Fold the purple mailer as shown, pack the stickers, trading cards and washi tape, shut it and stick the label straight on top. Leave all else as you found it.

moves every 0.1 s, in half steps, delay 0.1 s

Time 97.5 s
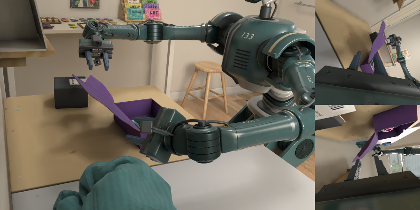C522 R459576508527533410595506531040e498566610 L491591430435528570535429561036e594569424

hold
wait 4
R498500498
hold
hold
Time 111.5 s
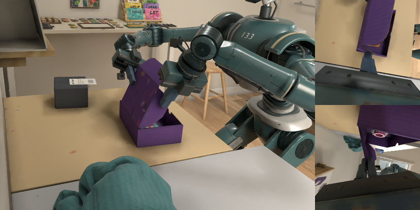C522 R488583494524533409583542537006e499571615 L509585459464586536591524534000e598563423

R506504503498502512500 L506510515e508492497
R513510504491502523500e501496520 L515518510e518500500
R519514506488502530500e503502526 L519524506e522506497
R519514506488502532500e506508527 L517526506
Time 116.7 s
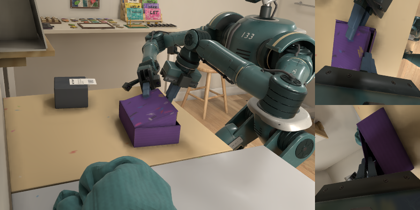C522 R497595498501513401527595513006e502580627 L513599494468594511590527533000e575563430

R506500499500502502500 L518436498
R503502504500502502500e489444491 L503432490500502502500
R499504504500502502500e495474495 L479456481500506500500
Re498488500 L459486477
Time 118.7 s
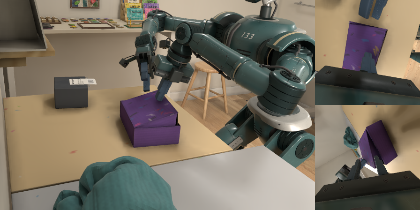C522 R496588511507543410517588543040e501557633 L507594489468594511591527531000e574561430

R492434531500502498500 L506530503
R486430530504514497500 L504530501
R479444537506526497488 L502528502
R464466545506532497500 L500516500
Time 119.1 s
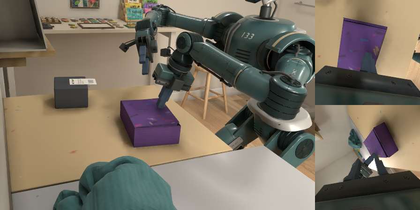C522 R492574521499545411522587543039e507549644 L508601490468594511591527531000e576564430

R448488547506534497500e528448529 L500504500
R438506547506534497500 L500490500
R435518543506534497500 L500472500
R434530537504534497500 L504442497
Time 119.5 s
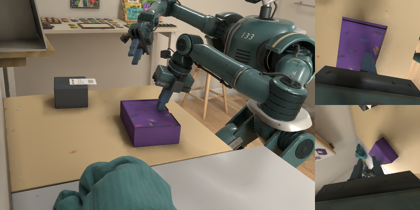C522 R480575530478549415535585540028e511540649 L508599490468594511591527531000e575563430

R431538529502534498500 L509420491
R434544521502534498500 L510428466
R437550514502536500500 L508452438502500498500
R444550505502536500500 L507474414509500491500
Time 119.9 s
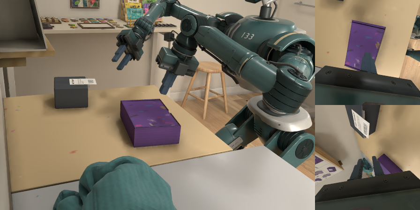C522 R467582534460550423544584532028e511541648 L509586485468594511591527531000e577559429

R450546501500536500500 L505488402516502484500e550498481
R457542498498534502500 L503496399520502481500
R467534496498532502500 L503496401520502481500
R482520498498522502500 L503496413517502480500
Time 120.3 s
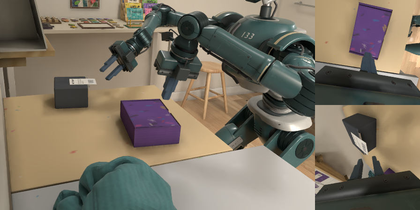C522 R456592534440549437550585517028e505554642 L511583462481595525594511532000e587559425

L501494431516502482500
R500500500 L499496462511502489500
hold
hold
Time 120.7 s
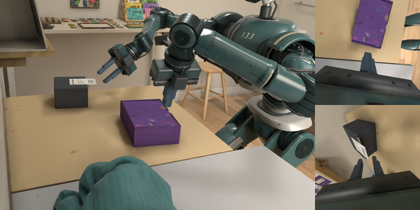C522 R455593534437548439550585515028e504555641 L511583452489594533595500531000e586559426

L500500500
hold
hold
R481512496
R463524493500502500500e491508481
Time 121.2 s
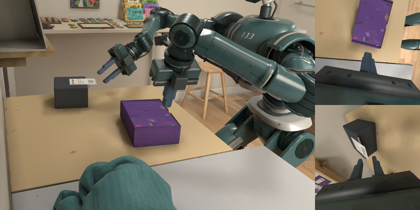C522 R455593534437548439550585515028e504555641 L511583452489594533595500532000e586559426

R456520490e491500477
R462506491500502500486
R479496495
R494494499500500500472
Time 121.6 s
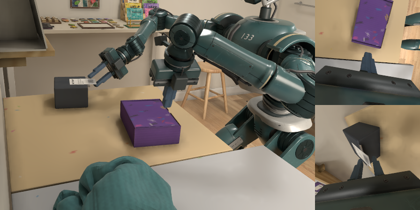C522 R447596532436548440551585514023e503556636 L511583452489594533595500532000e586560426

hold
R496496501
hold
R500508500
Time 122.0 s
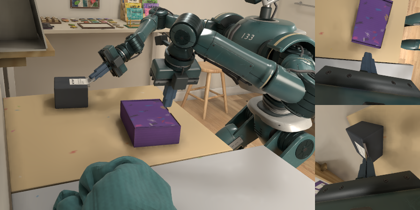C522 R447594532436547439550585514000e503555636 L511582452489594533595500532000e586559426

R502496500
R502480502
R506454501
R510438501
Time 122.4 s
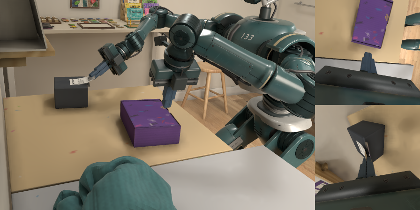C522 R447590532436548440551585514000e503552637 L511583452489594533595500532000e586559426

R521432493
R536436483
R554452465500500502500e498470482
R566472449e492478467
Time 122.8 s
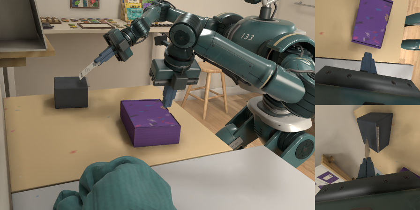C522 R453578530436548440551585515000e504546637 L511583452489594533595500532000e586559426

R573488440498498502500e488486455
R575496438
R576500435
R578506433500500502500 L499500504
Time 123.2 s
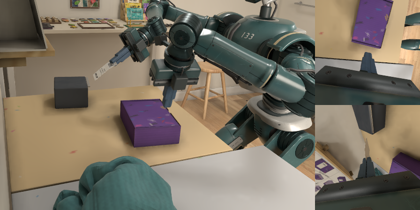C522 R469575518436547439549586514000e502543628 L511583452489594533595500532000e586559426

R578510433501498504500e490498423 L485506520
R576514434e495496416 L471512540
R572518436e499500415 L463516553
R569520439498500502500e501506417 L463516557500502500500
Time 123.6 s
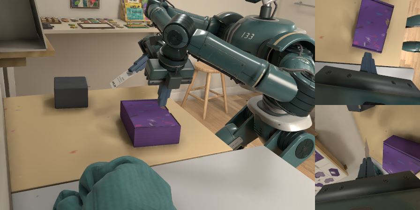C522 R486577503436546438548587515000e500542611 L507584458489594533595500532000e583559427

R563524443e506508421 L463516557
R558528448500498502500e508514426 L463516553500502500500
R545530458500498502500e508518440 L468516547
R532530470 L475512540
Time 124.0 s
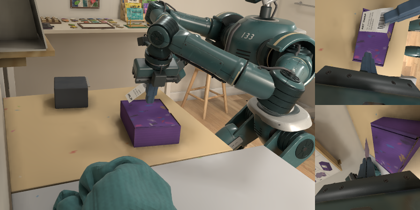C522 R500584491436544438546587514000e502545591 L498588471490594533595500530000e571560432

R516520486 L485506522
R505506495 L495502507
hold
R500500500
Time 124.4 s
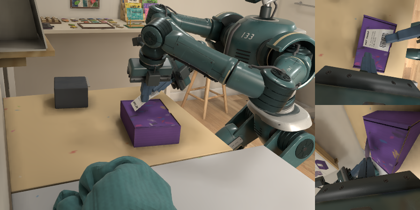C522 R502586489436544438546587514000e502547588 L496589473490594533595500530000e569561433

L500500500
hold
hold
R504518501 L490510528
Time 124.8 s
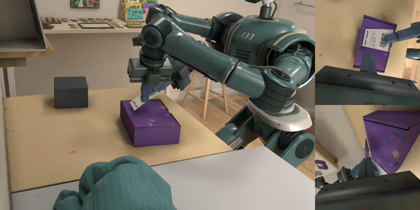C522 R502586489436544438546587514000e502547588 L496589473490594533595500530000e569561433

R511538505 L477520555500502500500
R513544506500498500500 L474530566
R511536505 L481534557
R508528503 L489536538
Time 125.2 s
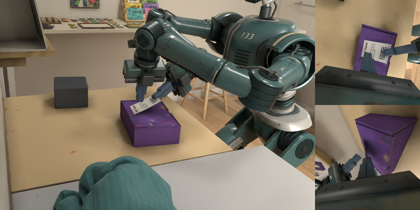C522 R504593490436544437546588514000e502550587 L492594484490594533596500529000e564562436

R506520501 L494536519
R504510499 L499532504
L500528500
L500516500
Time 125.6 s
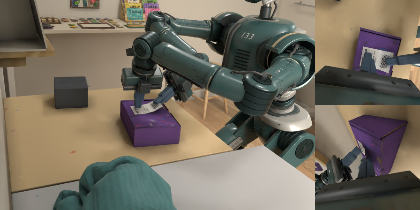C522 R505597490436544437546588514000e502553587 L491601488490594533596500529000e562565438

R500500500500500500513
R502500502
R506500503
R515496504
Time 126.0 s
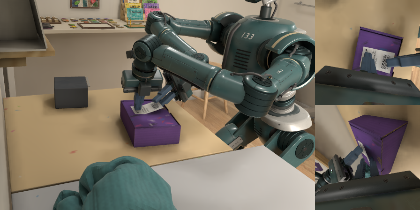C522 R505597490436544437546588514013e502553587 L491602488490594533596500529000e562566438

R523492507
R544490512
R561486518e509486479 L500500500
R550472524 L504488499e502488498
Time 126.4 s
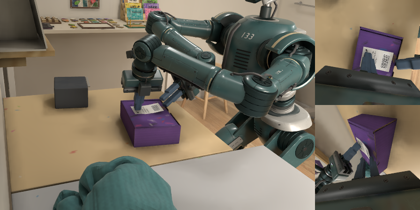C522 R514594493436544437546588514013e503552584 L491602488490594533596500529000e562566438

R522460529500500500527 L510476503
R504458542 L525478509
R497462553 L538496511
R491468558 L529514506
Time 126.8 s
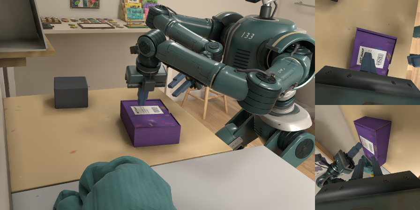C522 R517587500436544437546588514028e502547587 L495599489490594533596500529000e564564436

R489476558 L513524504
R489482552500502500500 L502520502
R489486542 L502504500
R493492523 L506486501
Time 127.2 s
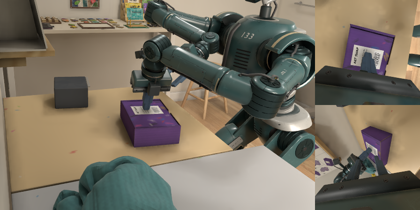C522 R515582512436544437546588514040e500544600 L497602490490594533596500529000e566566435

R497498508 L511474505
L525480507
L538496509
L531516508
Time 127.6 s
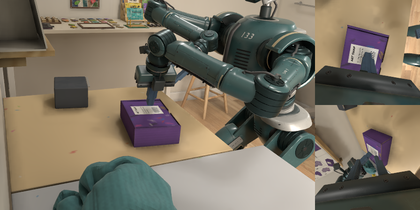C522 R514581514436544437546588514040e500543603 L503599491490594533596500529000e569565433

L515526504
L504520501
L500504500
L500480500
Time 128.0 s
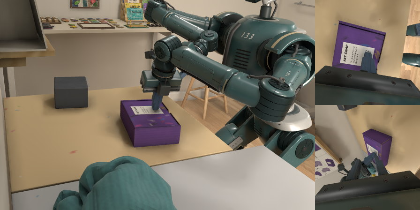C522 R514582514436544437546588514040e500543603 L505602492490594533596500529000e571566432

L502458498500500500540
L511446478500500500540
L523442457500500500540
L532444439500500500540
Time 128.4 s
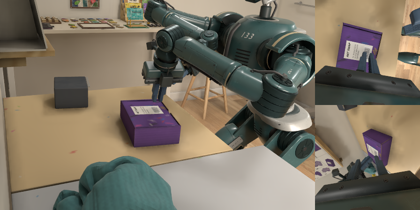C522 R514582514436544437546588514040e500543603 L507592487490594533596500529017e573562431

L539450432500500500533
L543460430
L543468430
L540476434
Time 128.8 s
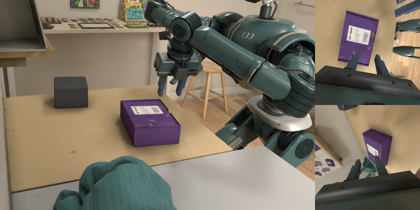C522 R514582514436544437546588514040e500543603 L516583473490594533596500529050e585560426

L533482445
L518490469
hold
L500500500
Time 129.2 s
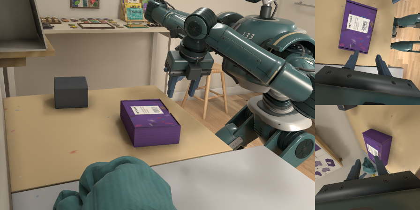C522 R514581514436544437546588514040e500543603 L520580465490594533596500529050e591559424

hold
hold
hold
hold
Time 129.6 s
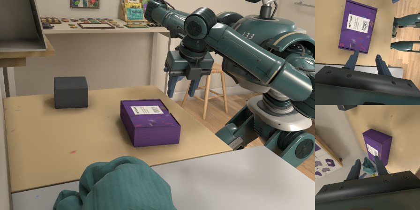C522 R514582514436544437546588514040e500543603 L520580465490594533596500529050e591559425

hold
hold
hold
hold
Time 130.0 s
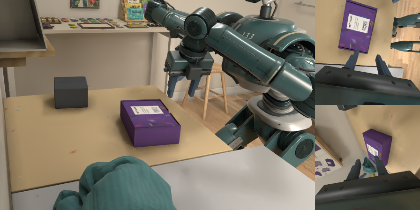C522 R514582514436544437546588514040e500543603 L520580465490594533596500529050e591559425

done
